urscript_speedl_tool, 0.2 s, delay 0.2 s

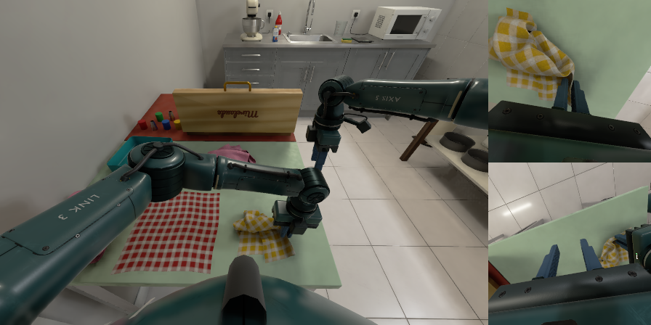R 217 386 415, 2 100 -9, -12 -9 -99, 39. L 120 516 258, -10 99 -1, 99 10 -2, 8. Base. Head 0 43. Camera 1349, 0 68 73, 100 0 0

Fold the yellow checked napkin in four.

speedl(in_tool([0.000, 0.000, 0.000, 0.00, 0.00, 0.00]), a=5) # right
rq_move(164) # right
speedl(in_tool([0.000, -0.013, -0.067, -0.12, 0.02, 0.36]), a=5) # left
rq_move(177) # left
set_base([0.000, 0.000, 0.00])
set_head([0.00, 0.00])
